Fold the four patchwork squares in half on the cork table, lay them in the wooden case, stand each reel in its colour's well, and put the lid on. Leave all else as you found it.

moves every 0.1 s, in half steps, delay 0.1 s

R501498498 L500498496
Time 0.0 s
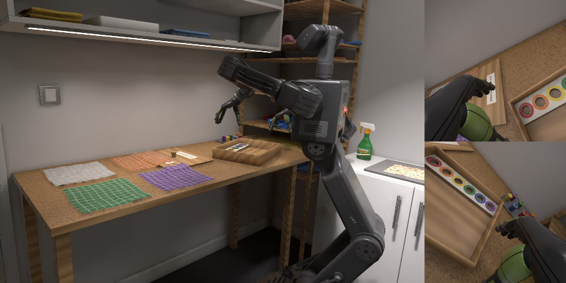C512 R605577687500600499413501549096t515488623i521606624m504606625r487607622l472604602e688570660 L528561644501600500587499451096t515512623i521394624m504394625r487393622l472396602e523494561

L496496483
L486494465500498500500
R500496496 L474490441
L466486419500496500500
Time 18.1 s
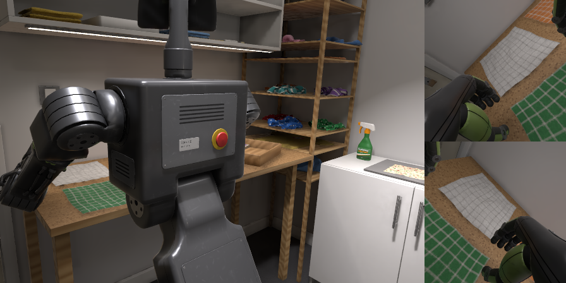C512 R412584547500600500422500563042t515519624i521575625m504576626r488576622l473578609e501566523 L373584513500600500552500415042t515481625i521425625m504425625r488424622l473422609e392571425

R504536509 L505534510
R501542513 L508542514e501504498
R501546513 L508548514500502500500e494500494
R502546511 L505546510e500502496
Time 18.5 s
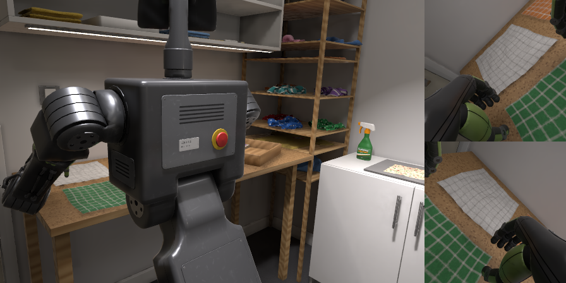C512 R412591549500600500422500563042t515519624i521575625m504576626r488576622l473578609e502569522 L374592516500600500552500415042t515481625i521425625m504425625r488424622l473422609e393573425

R502546511 L506546509
R502546508500498500500 L505544508
R501536503 L504536505
R501524498 L503524499
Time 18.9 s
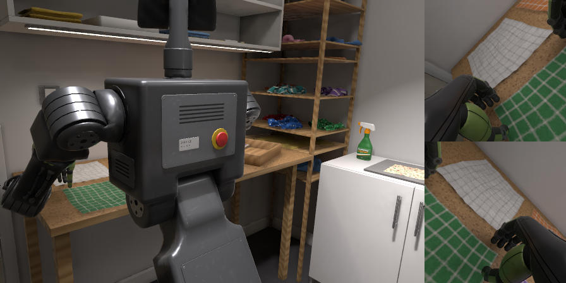C512 R412602552500600500422500562042t515519624i521575625m504576626r488576622l473578609e504572520 L375602518500600500551500414042t515481625i521425625m504425625r488424622l473422609e394575424

R502510497 L502510497
hold
hold
R501498498
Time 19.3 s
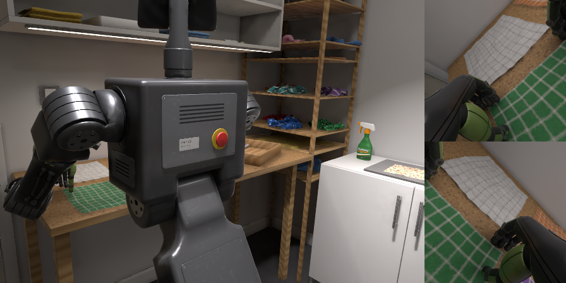C512 R412606552500600500422500562042t515519624i521575625m504576626r488576622l473578609e505573519 L375606518500600500551500414042t515481625i521425625m504425625r488424622l473422609e395576423

hold
R501500498 L499500497
R501502498 L499504497
R501504498 L501506498
R501504498 L501504498
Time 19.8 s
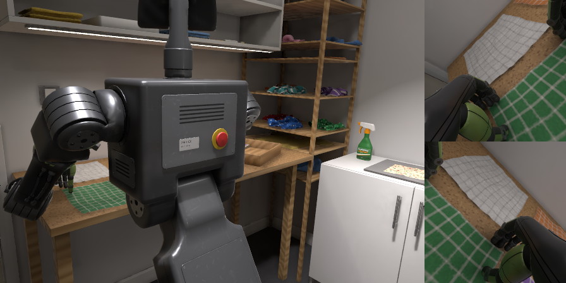C512 R412606552500600500422500562042t515519624i521575625m504576626r488576622l473578609e505573519 L375607518500600500552500414042t515481625i521425625m504425625r488424622l473422609e395576423

R501504498 L501504498
R501506498 L501504498
R501506498 L501504498
R502506497 L503504499
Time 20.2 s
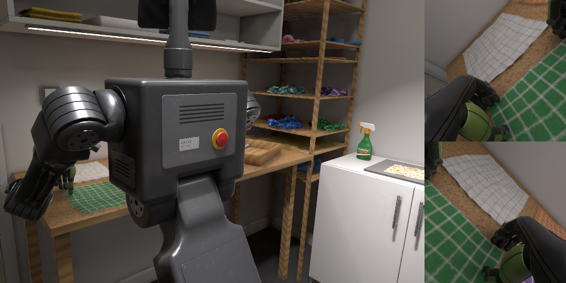C512 R412607552500600500422500562042t515519624i521575625m504575625r488576622l473578609e505573518 L375608518500600500552500414042t515481625i521425625m504425625r488424622l473422609e396576423

L501506498
R501508498 L501508498
hold
hold
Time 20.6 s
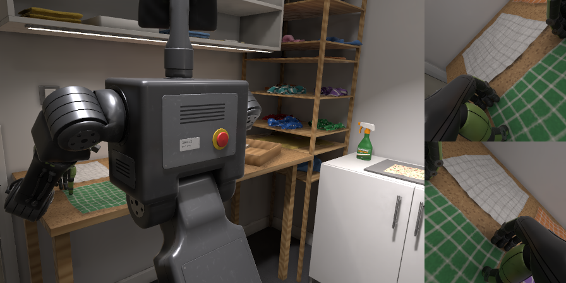C512 R412608552500600500422500562042t515519624i521575625m504575625r488576622l473578609e504573518 L375608518500600500551500414042t515482624i521425625m504425625r488424622l473422609e396576423

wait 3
Rt500505500i500495500m500495500r500495500l500495500 Lt501494500i500505500m500505500r500505500l500505500
R501506498
Ri500495500m500495500r500495500l500495500 Li500505500m500505500r500505500l500505500
Rt501505500i500494500m500495500r500495500l500495500 Li500505500m500505500r500505500l500505500
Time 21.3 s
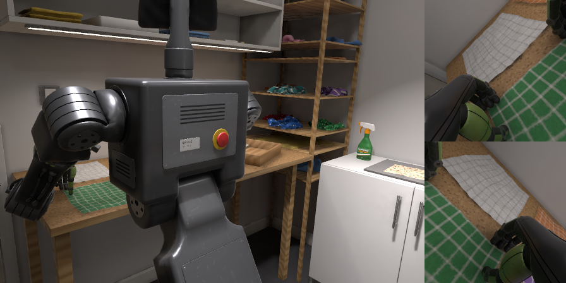C512 R412607552500600500422500562038t514519624i521573626m504572625r488572622l473574609e504573518 L375608518500600500551500414038t514481625i521428626m504428625r488428622l473426609e396576423

R503506499t501505500i500494500m500495500r500495500l500495500 Lt501494500i500505500m500505500r500505500l500505500
Rt501500500i500494500m500495500r500495500l500495500 Li500506500m500505500r500505500l500505500
Ri500493500m500495500r500495500l500495500 L501506498t501493500i500506500m500505500r500505500l500505500
Ri500494500m500495500r500495500l500495500 Lt501492499i500506500m500505500r500505500l500505500
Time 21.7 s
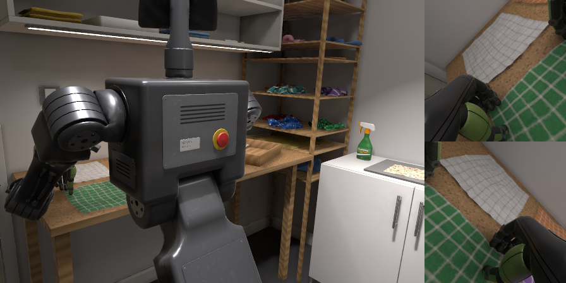C512 R412607552500600500422500562031t515521625i521567626m504566625r488567622l472569609e504573518 L375608518500600500551500414032t514481625i521434626m504434625r488433622l472432609e396576423

Ri500493500m500495500r500495500l500495500 Lt501491499i500506500m500505500r500505500l500505500
Ri500492499m500494500r500495500l500495500 Lt501490499i500506500m500505500r500505500l500505500
Ri500491499m500494500r500495500l500495500 Li500507500m500505500r500505500l500505500
Ri500490499m500494500r500494500l500495500 Lt500494500i500507500m500505500r500505500l500505500
